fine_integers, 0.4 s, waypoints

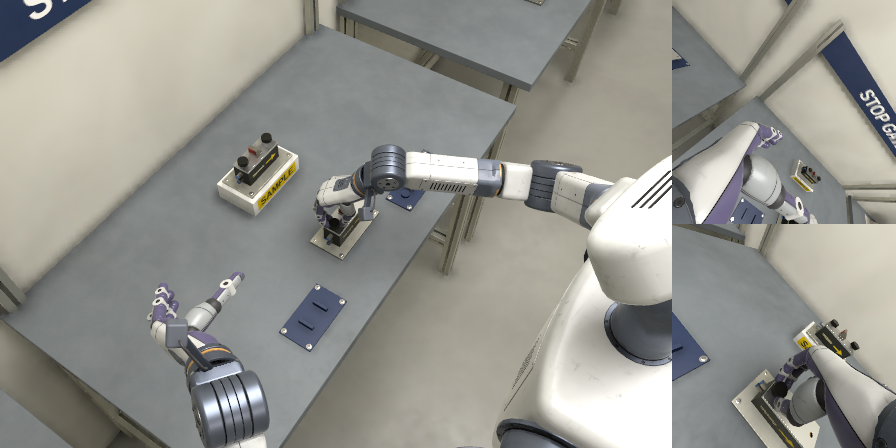R 603 -230 76, -1 0 -100, 95 30 -1, 15, tips 11 32 123, 24 63 125, 6 61 124, -10 40 59, -21 40 53. L 554 180 443, 40 -88 -25, -79 -47 39, 96, tips 15 12 123, 21 -106 124, 4 -106 125, -13 -107 122, -28 -104 102. Camera 168 422 1175, 32 -48 -82, -84 -55 0
60330,-23034,7579,-18504,-25292,9,1499,1113,3224,12341,2402,6305,12511,599,6143,12422,-963,3986,5887,-2117,3981,5293,55401,18011,44266,18408,-7010,10878,9600,1503,1196,12309,2112,-10563,12425,399,-10616,12531,-1257,-10692,12153,-2815,-10436,10223

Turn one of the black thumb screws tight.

60380,-22717,7698,-27070,-15982,56,0,1905,4559,11974,2219,5516,12229,593,5730,12221,-1062,4162,5629,-2106,4060,5174,55431,18184,44290,18402,-7000,10882,9600,1502,1196,12309,2112,-10563,12425,399,-10616,12531,-1257,-10692,12153,-2816,-10435,10223
